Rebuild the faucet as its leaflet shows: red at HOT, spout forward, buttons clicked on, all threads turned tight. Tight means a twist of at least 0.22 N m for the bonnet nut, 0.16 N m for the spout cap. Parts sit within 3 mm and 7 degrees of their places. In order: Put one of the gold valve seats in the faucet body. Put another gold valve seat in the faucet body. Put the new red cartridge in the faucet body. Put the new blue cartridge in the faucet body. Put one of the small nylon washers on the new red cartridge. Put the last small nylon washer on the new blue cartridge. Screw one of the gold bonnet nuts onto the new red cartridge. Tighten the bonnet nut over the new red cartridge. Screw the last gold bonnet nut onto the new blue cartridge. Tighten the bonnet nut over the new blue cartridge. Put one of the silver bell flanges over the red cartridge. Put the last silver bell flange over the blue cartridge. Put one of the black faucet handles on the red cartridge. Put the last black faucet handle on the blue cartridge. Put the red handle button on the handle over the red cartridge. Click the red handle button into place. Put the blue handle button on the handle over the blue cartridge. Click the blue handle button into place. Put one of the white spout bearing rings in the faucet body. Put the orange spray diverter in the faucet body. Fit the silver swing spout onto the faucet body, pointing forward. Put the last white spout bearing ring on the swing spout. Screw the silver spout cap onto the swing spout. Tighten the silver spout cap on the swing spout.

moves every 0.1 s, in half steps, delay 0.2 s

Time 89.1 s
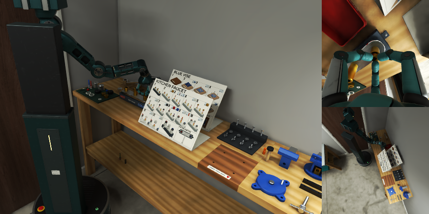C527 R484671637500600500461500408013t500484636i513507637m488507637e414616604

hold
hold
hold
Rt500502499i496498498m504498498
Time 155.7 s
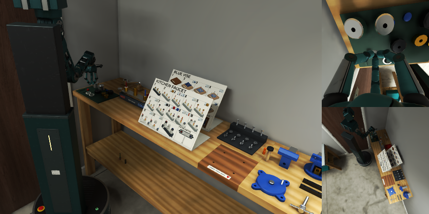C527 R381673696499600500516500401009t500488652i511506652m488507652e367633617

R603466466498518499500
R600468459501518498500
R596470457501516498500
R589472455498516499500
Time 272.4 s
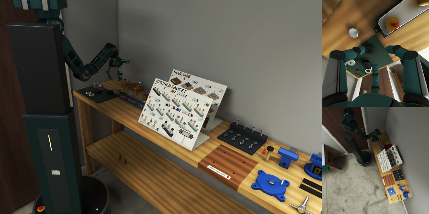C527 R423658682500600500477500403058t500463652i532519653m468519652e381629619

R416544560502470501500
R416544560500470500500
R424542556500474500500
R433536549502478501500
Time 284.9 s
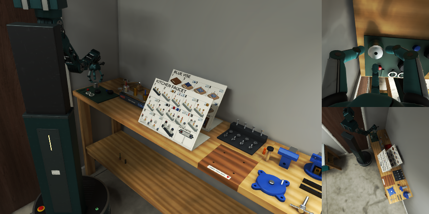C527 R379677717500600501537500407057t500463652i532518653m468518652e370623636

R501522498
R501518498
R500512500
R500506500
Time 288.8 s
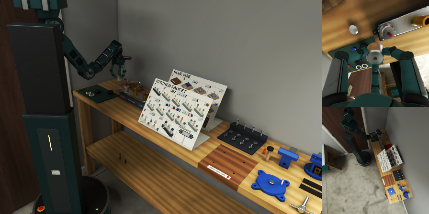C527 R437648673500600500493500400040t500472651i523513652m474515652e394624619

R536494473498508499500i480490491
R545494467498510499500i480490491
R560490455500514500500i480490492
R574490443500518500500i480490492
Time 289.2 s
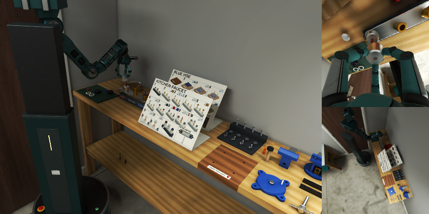C527 R446646666500600500487500401040t500472651i523513652m474515652e399623616

R583488437500518500500i480490491
R587490435498516499500i480490491
R586490436499516497500i480490491
R583490437499516497500i480490491
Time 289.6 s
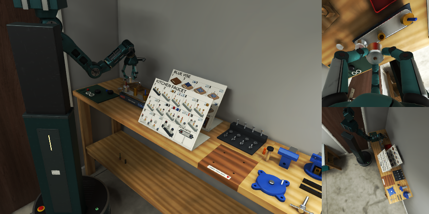C527 R462644654499600500474500403040t500472651i523514652m474515652e408618612

R579492439500514500500i480490491
R566506449500512500500i480491491
R549522465501508498500i480491491
R526532481499504497500i479491491
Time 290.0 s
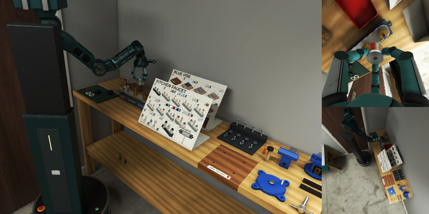C527 R480643641499600500464500407040t500472651i523514652m474515652e417612606

R509530494i479491491
R498520499i479491491
R497506501500500500500i479491491
R500500500i479491491m521489491
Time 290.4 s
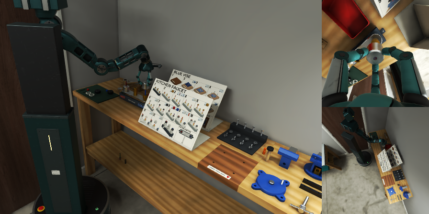C527 R485649637500600500461500408040t500472651i523513652m474515652e418612605

Ri479491491m521489491
Ri479491491m521489491
R500500500i479491491m521489491
R497512501i479491491m521489491
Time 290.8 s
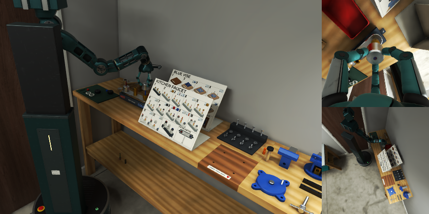C527 R485649637500600500461500408040t500472651i523513652m474515652e418612605

R497526501i479491491m521489491
R498540499i479491491m521489491
R500546500i479491491m521489491
R500538500i479491491m521489491
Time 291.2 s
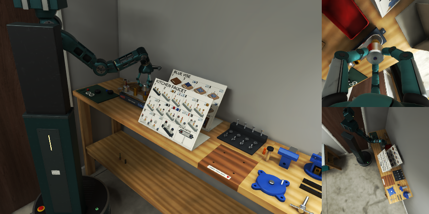C527 R485653637500600500461500408040t500472651i523513652m474515652e417613604

R500526500i479491491m521489491
R500522500i479491491m521489491
R500524500i479491491m521489491
R498532499i479491491m521489491
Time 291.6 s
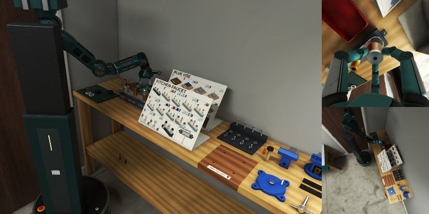C527 R485660637500600500461500408040t500472651i523513652m474515652e415615604

R498540499i479491491m521489491
R500534500i479492490
R500522500i479492490
Ri479492491m521489491
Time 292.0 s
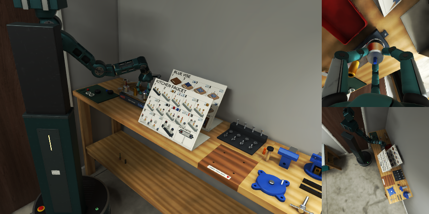C527 R485668637500600500461500408040t500472651i523513652m474515652e415615604

Ri479492491
R500502500i479492491m521489490
Ri479492491
Ri479492491
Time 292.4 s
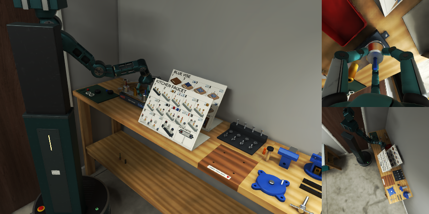C527 R485669637500600500461500408040t500472651i523513652m474515652e414615604

Rt500511496i484494494m516491494
Rt500504499i494498499m506497499
Rt500499500i501500500m499500500
Rt500499500
Rt500498500i501501500m499501500
Rt500498500i502501500m498501500
Rt500496500i503502500m497502500
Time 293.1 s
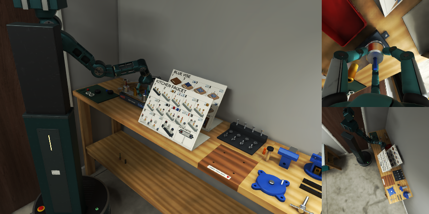C527 R485670637500600500461500408044t500469652i525514652m473516652e414615604

hold
Ri504502500
Rt500499500
Rt500499500i503502500
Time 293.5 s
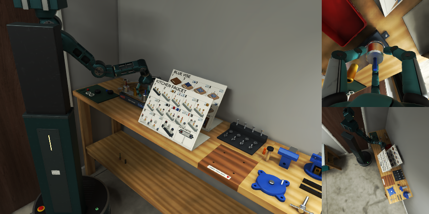C527 R485670637500600500461500408051t500466652i528516652m470517652e414615604

hold
hold
hold
R500484500
R500466500
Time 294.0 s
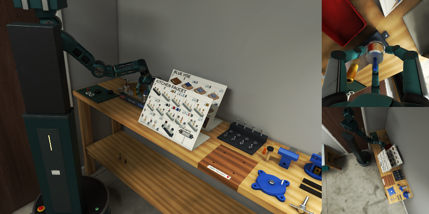C527 R485670637500600500461500408054t500465652i531518652m469518652e414615604

R500440500
R498422499
R500410500
R497412501t500498500i501501500m498501500
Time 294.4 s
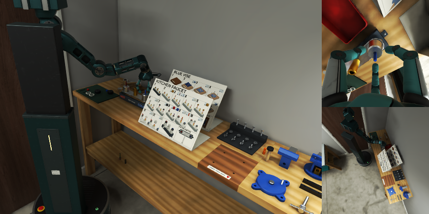C527 R485658637500600500461500408054t500465652i531518652m469518652e416614604

R490428508
R478452516500498500500
R454480530500494500500
R433500545499492502500
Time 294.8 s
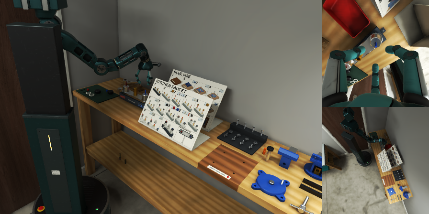C527 R483643639501600500462500408057t500463652i532518653m468519652e418612606

R417514556499490502500
R409518560500488500500
R406520561502488501500
R408520562501486503500
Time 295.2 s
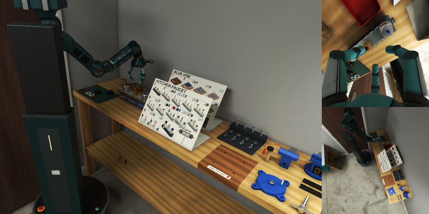C527 R467645650501600500468500405058t500463652i532519653m468519652e408619610

R408520562499486502500
R409518560500484500500
R409520560502484501500
R409526560502484501500
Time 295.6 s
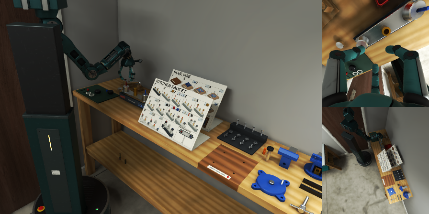C527 R447649663501600500479500402058t500463652i532519653m468519652e396625614

R413540558499484502500
R421552554500484500500
R429568547502486501500
R438580541502488501500
